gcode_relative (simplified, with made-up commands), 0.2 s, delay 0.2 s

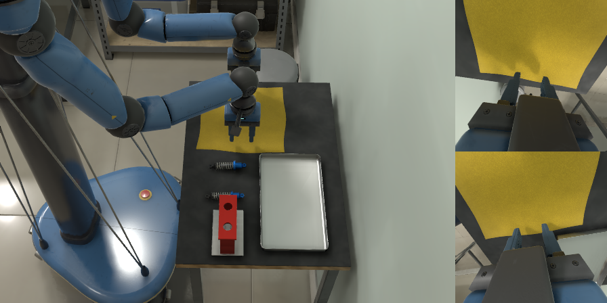R 447 51 43, 0 0 -100, 100 10 0, 44. L 427 254 43, 0 0 -100, -100 -10 0, 44. Base. Camera 539 -929 1335, -8 58 -81, 99 13 0

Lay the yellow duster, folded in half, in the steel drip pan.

T1 G91 G1 X-0.6 Y0.1 Z-9.5 A0.0 B-0.2 C0.0 S44.0
T2 G91 G1 X-0.6 Y0.2 Z-9.1
